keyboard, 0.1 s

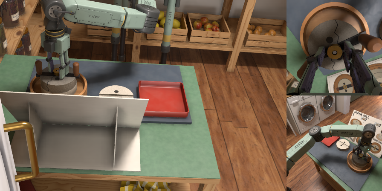R -239 766 1036, 0 100 0, 92 0 -40, 42. Camera 886, 6 64 77, 100 -10 0

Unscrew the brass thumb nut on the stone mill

> w1 e10
